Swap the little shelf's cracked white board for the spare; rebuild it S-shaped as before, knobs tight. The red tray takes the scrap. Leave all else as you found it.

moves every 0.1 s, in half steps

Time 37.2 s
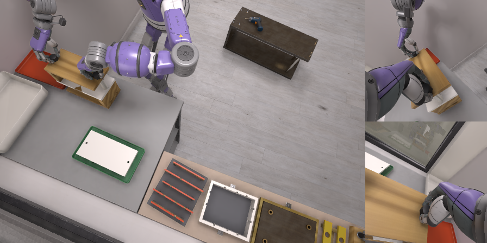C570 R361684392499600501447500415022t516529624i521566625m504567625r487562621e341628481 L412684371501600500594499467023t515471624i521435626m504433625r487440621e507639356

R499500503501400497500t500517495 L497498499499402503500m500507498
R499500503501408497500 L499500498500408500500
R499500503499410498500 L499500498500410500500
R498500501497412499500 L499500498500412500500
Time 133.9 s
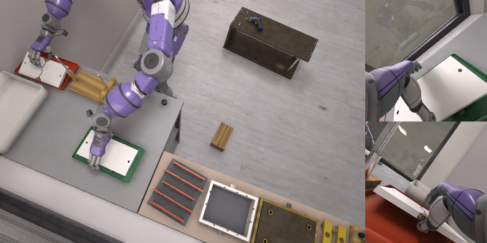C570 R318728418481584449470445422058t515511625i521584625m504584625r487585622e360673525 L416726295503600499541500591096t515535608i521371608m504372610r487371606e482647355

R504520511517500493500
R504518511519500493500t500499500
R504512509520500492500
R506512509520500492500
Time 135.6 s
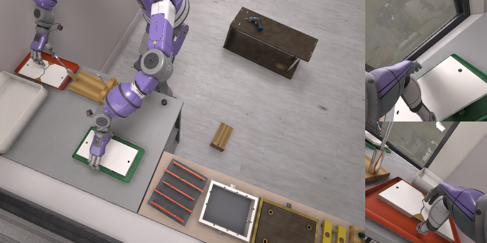C570 R320727423490595472466470411062t515507625i521584625m504584625r487585622e345647520 L416726295503600499541500591096t515535608i521371608m504372610r487371606e482647355

R541426512500486496500e492422523
R566426519501478491500e498422527
R578432523502476488500e503424529
R577436521502476488500e505430524
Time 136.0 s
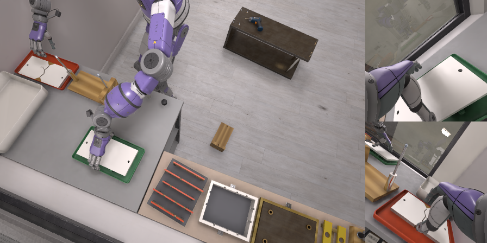C570 R331712426498596472476472407060t515509625i521584625m504584625r487585622e344632525 L416726295503600499541500591096t515535608i521371608m504372610r487371606e482647355

R562450516501480491500
R543466511500484494500
R532476509500488496500
R526478507500490496500
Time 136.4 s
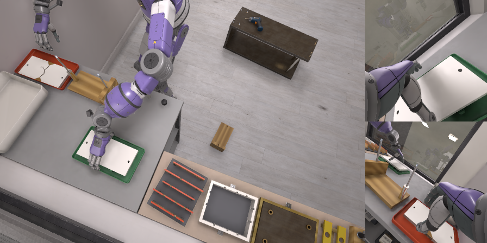C570 R341703429505596472485473405060t515509625i521584625m504584625r487585622e345623528 L416726295503600499541500591096t515535608i521371608m504372610r487371606e482647355

R526478507502492495500
R527478509502490495500
R532474509500488496500
R534472510500488496500e514508529
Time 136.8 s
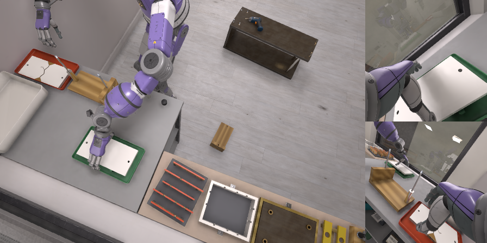C570 R347698431509596473490474404060t515509625i521584625m504584625r487585622e347622532 L416726295503600499541500591096t515535608i521371608m504372610r487371606e482647355

R526482507500492496500e510510520
R512492502
hold
hold
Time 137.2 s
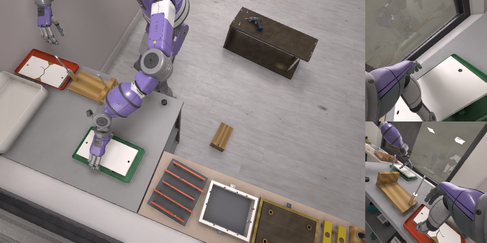C570 R350696432512596474493474404060t515509625i521584625m504584625r487585622e349623534 L416726295503600499541500591096t515535608i521371608m504372610r487371606e482647355

L501514502501500502500t500499501i500501501m500501501r500501501
L501526504
L502534506501498504500
L500530506501498504500t500497503i500503502m500502502r500503502
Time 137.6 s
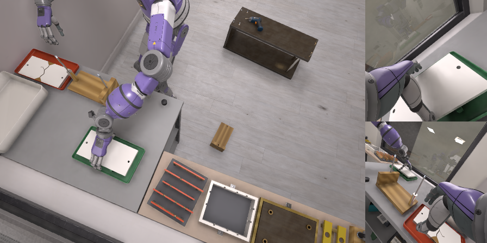C570 R350696432512596474493474404060t515509625i521584625m504584625r487585622e349623534 L416730295501600499541500591096t515535608i521372609m504372611r487372607e482649356

L501520502t500491507i500508507m500508507r500508506
Lt500488509i500512509m500512509r500512509
L499502496t500489507i500512509m500512509r500511509
Lt501498502i500502501m500510506r500511508
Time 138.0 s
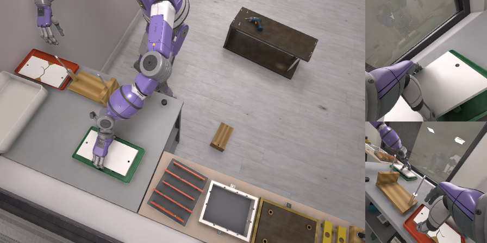C570 R350696432512596474493474404060t515509625i521584625m504584625r487585622e349623534 L416733295500600500540500592096t515528614i521380616m504381619r487381615e481651356

L501506497t500494502i500506502m500502499r500502501
L502508499t500481508i500512504m500503499r500502501
L501508502t500469511i500517506m500505499r500498498
Lm500507501r501505502
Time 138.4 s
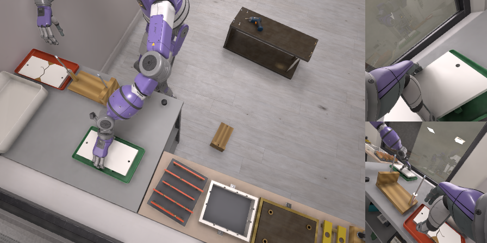C570 R350696432512596474493474404060t515509625i521584625m504584625r487585622e349623534 L416733295500600500540500592096t515525616i521382616m504383618r487382616e480651356

Lt500467510i500521508m500512504r501507502
L500508500i500522508m500513504r501506502
hold
Lr500504501
L501508502
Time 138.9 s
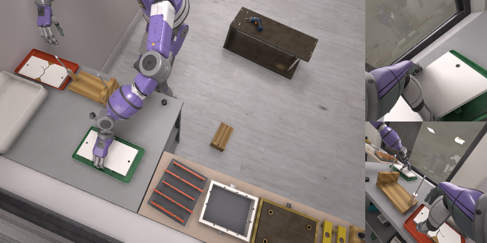C570 R351696432512596474493474404060t515509625i521584625m504584625r487585622e349623534 L416733295500600500540500592096t515525616i521383617m504384619r488383616e480651356

L501504502
L501500502
L500494500
L500486500500500500500
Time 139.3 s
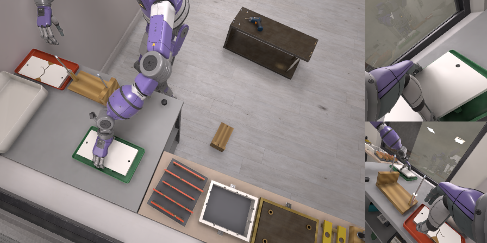C570 R350696432512596474493474404060t515509625i521584625m504584625r487585622e349624534 L416732295500600500540500592096t515524617i521383617m504383619r488383615e481651356

L500476500r500503501
L500470500
L500476500
hold
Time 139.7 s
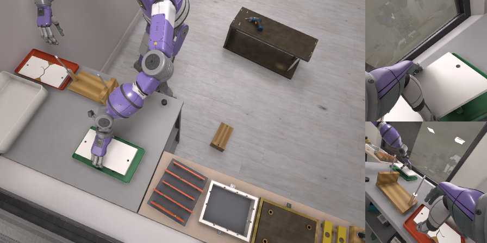C570 R350696432512596474493474404060t515509625i521584625m504584625r487585622e349623534 L416728295500600500540500592096t515524617i521383617m504384619r488383615e483648355

hold
Lt499468508
L500494500
L500476500
L498454501
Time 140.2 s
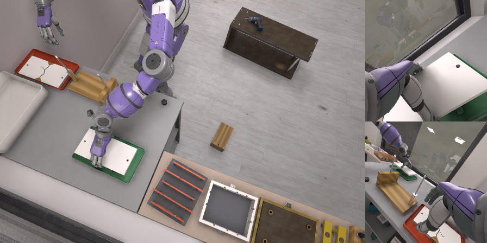C570 R350696432512596474493474404060t515509625i521584625m504584625r487585622e349623534 L416725295500600500540500592096t515523617i521382617m504383619r488383615e484647355

L495428509e524460490
L492414524e528452489
L485414549
L475424572500502500500
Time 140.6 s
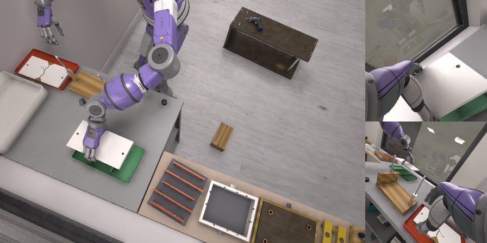C570 R350696432512596474493474404060t515509625i521584625m504584625r487585622e349624534 L413709302500600500540500592096t515523617i521382617m504383619r488383615e489639353

L468438588
L467440590502502499500
L467442592e497474497
L466440593e490474497
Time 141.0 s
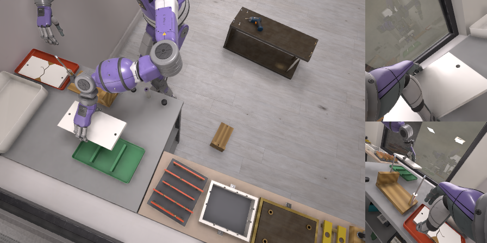C570 R350696432512596474493474404060t515509625i521584625m504584625r487585622e349624534 L407697320500600500541500591096t515523617i521382617m504383619r488383615e492634353

L466442593e484476498
L464442596503502501500e478478498
L464442596e471476498
L464442596e459476499
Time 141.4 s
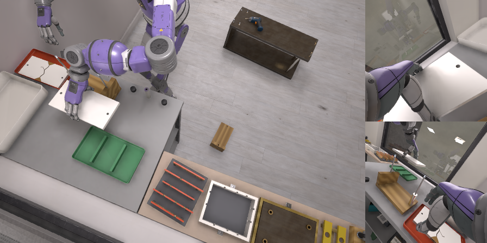C570 R350696432512596474493474404060t515509625i521584625m504584625r487585622e349623534 L401685339499600500541500591096t515523617i521382617m504383619r488383615e488630352

L464446596e451478500
L465454597500502500500e443480503
L462466601500502500500e438484505
L462480605e428490509
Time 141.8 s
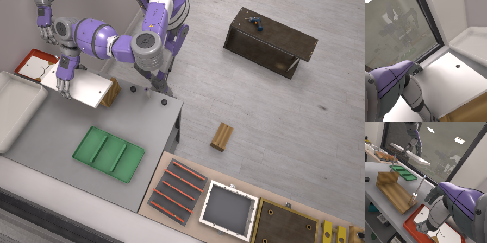C570 R350696432512596474493474404060t515509625i521584625m504584625r487585622e349624535 L394677359499600500542500591096t515523617i521382617m504383619r488383615e477626353

L463498603e420498516
L464506600e421502518
L466510593t498469508m501513502r501503501e423506522
L471514584e428510524
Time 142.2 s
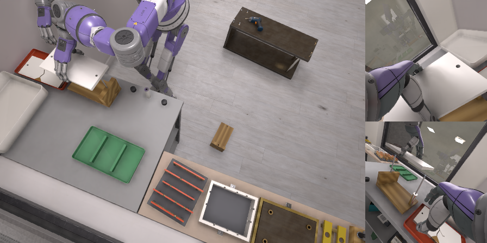C570 R350696432512596474493474404060t515509625i521584625m504584625r487585622e349624534 L387679379499600500542500591096t515523617i521382617m504383619r488382615e461626357

L480512557e452508519
L491518532
L497514510
hold
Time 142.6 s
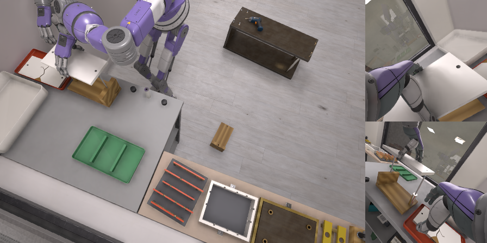C570 R350696432512596474493474404060t515509625i521584625m504584625r487585622e349624534 L385682385499600500542500591096t514523617i521382617m505383619r488382615e454628359

Lt501469509m500513503
hold
hold
L500502500500498500500
L498508501501496502500
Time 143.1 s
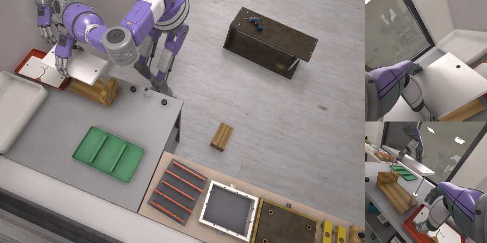C570 R350696432512596474493474404060t515509625i521584625m504584625r487585622e349624534 L385682385499600501541500591096t514524617i521383617m505383619r488382615e454628359

L498512501
L498510501
L500510500
L500510500t502468508i498522507r499503501
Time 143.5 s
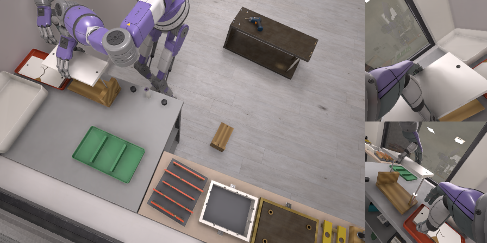C570 R350696432512596474493474404060t515509625i521584625m504584625r487585622e349624534 L384685385498600501540500591096t514524617i521383617m505383619r488382615e454630360

L500510500
L500510500
L500506500
hold
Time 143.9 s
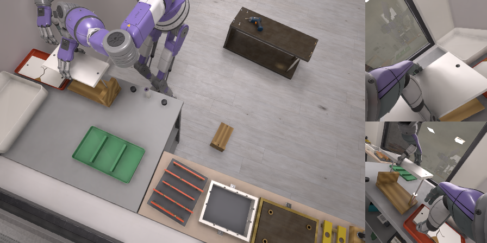C570 R350696432512596474493474404060t515509625i521584625m504584625r487585622e349624534 L384687385498600501541500591096t516523617i521382617m504383619r487383615e454631360

hold
L500512500497500497500
L500526500496502495500t500469508
L500544500
L500552500e497522503
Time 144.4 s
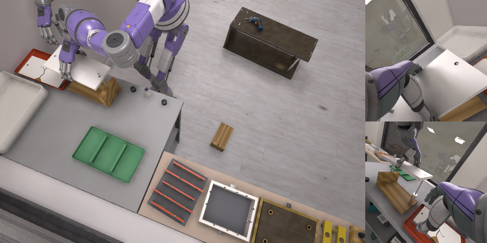C570 R350696432512596474493474404060t515509625i521584625m504584625r487585622e349624534 L384691385500600499542501591096t516523617i520382617m504383620r487383615e453634360

L501560502e499526503
L500556500e498528505
L501556502t499469508i500523507r501503501e500532504
L500556500e498530507
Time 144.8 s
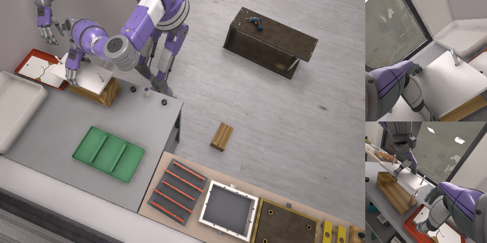C570 R350696432512596474493474404060t515509625i521584625m504584625r487585622e349624534 L384702385500600499542501591096t516523617i520382617m504383620r487383615e452640361

L500550500e498526507
L500542500e500522504
L500530500e499514503
L501522502t498469508
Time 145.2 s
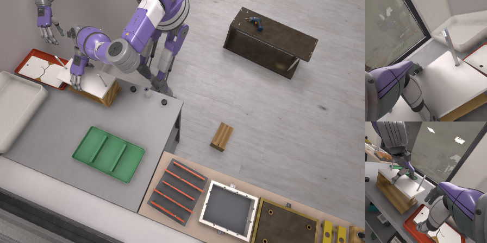C570 R350696432512596474493474404060t515509625i521584625m504584625r487585622e349624534 L384713385500600499542500591096t515523617i521382617m505383620r488382615e452645363

L500508500
hold
hold
hold
Re505514507
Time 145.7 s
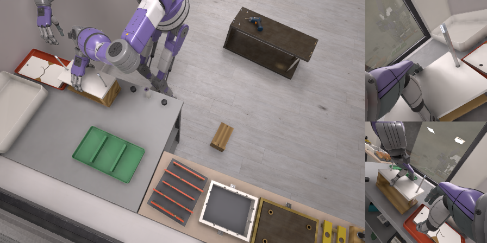C570 R350696432512596474493474404060t515509625i521584625m504584625r487585622e349624534 L384714385500600499541501591096t514523617i521382617m505383619r488382614e452645363

Re507524512
Re509530512
hold
Re506514509
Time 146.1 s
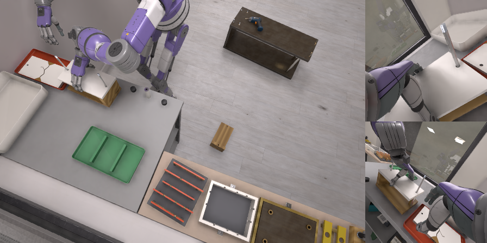C570 R351696432512596474493474404060t515509625i521584625m504584625r487585622e350628536 L384714385500600499541501591096t514523617i521382617m505383619r488382614e452645363

Re505516507 Lt500470508m500512502
Re506518510
R498500501
Re505512507
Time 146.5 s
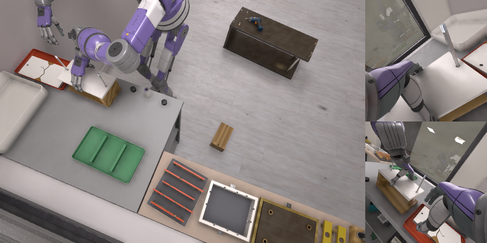C570 R351696432512596474493474404060t515509625i521584625m504584625r487585622e350631538 L384714385500600499541501591096t515523617i521382617m505383619r488382614e452645363

Re505514507
hold
Re505512507
hold
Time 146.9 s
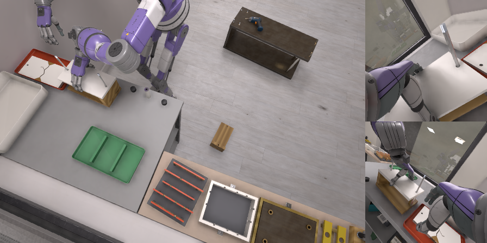C570 R350696432512596473493474404060t515509625i521584625m504584625r487585622e351634538 L384714385500600499542501591096t515523616i521382617m505383619r488382614e452645363

Re506520504
hold
Re506520504
hold
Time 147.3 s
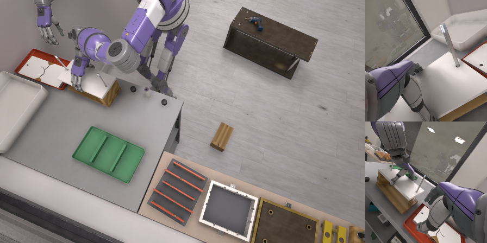C570 R350696432512596473493474404060t515509625i521584625m504584625r487585622e352637539 L384714385500600499541501591096t515523616i521382617m505383619r488382614e452645363

Re506520504
R499498498501498502500
Re506522504
Re509526505
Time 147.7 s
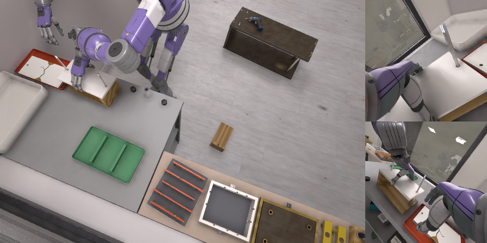C570 R350696432512596474494474404060t515509625i521584625m504584625r487585622e353641540 L384714385500600499542501591096t515523616i521382617m504383619r488382614e452645363

Re511532506
Re513534506
Re515540505 Lt501470508r499504502
Re519548503
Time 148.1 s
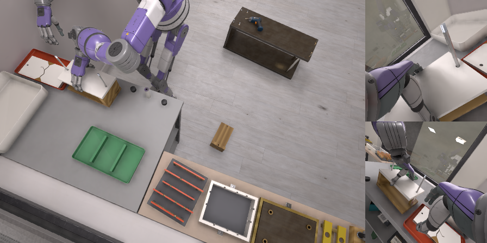C570 R350696432512596474494474404060t515509625i521584625m504584625r487585622e356648541 L384714385500600499541501591096t515523616i521382617m504383619r488382614e452645363

Re518548502
hold
hold
hold
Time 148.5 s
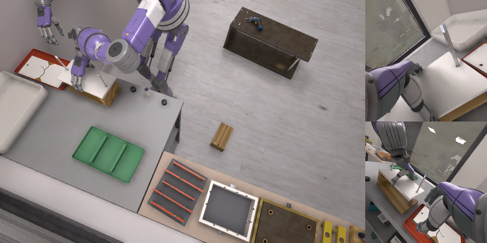C570 R350696432512596474494474404060t515509625i521584625m504584625r487585622e358654541 L384714385500600499542501591096t516523616i521382617m504383619r487382615e452645363

L500504500t499485506i500511505m500506502r500502501
Lt499500500i500500501m500500501r500499500
Lt499501499i500499499m500499499r500499499
L500502500t500502498i500500499m500499498r500498499
L500500500t498502499i500500499m500499498r500498498
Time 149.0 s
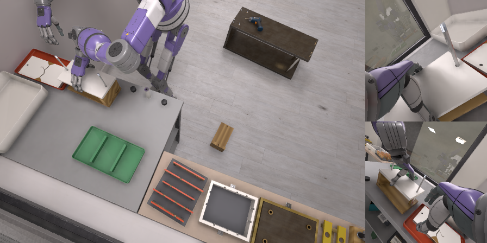C570 R350696432512596474494474404060t515509625i521584625m504584625r487585622e358654541 L384714385500600499541501591096t516525615i521379615m504381618r487380614e452645363

L500498500t499503498i500499498m500498498r500497498
L500494500t499509492i500493493m500491492r500492493
L500490500t500512488i500489490m500489490r500491492
L500474500t500509491i500492493m500491492r500492493
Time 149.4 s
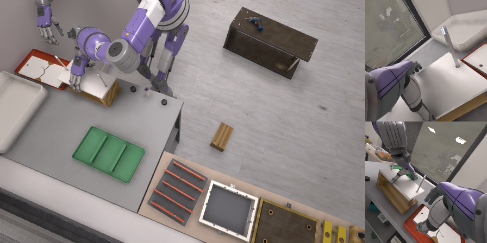C570 R350696432512596474494474404060t515509625i521584625m504584625r487585622e358654541 L384713385500600499541501591096t514535607i521371607m504371609r487372606e452645363

R504500500t500502500i500497500m500497500r500497500 L500454500t500503497i500497498m500496497
R522508500500498494500t500504500i500495500m500495500r500495500 L499426498
R542516498499494487500t500504500m500495500r500495500 L500406500e503446490
R568528497499488481500t500504500i500495500m500495500r500495500 L500396500e503438490
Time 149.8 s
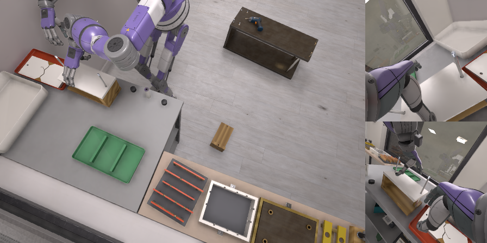C570 R356698432518595474495474403053t515512625i521580625m504580626r487580622e358655541 L384697385500600499542501591096t515537606i521370607m504369608r487369604e453638361

R587534496499486477500t500504500i500497500r500497500 L503396497500502500500e507440491
R601538490500486472500t500504500i500497500 L518402485500508500500e530444484
R606532484502488473500t501517498i500490499m500495499 L537414468500516500500
R605526476505490479500t500502500i500499500m500499500 L558450449500524500500
